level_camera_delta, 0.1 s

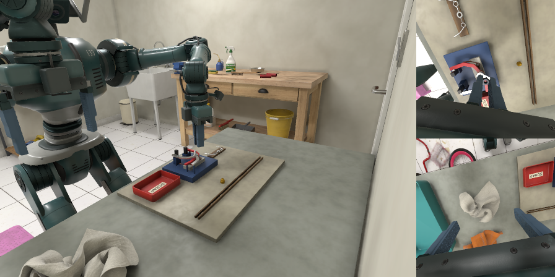R -262 147 409, 0 100 0, 56 0 83, 110. L -38 298 723, 0 100 0, 43 0 -90, 12. Base. Camera 413, -1 37 93, 100 3 0

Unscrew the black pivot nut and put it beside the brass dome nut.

R500500500 L538503483500529500495 B500500500
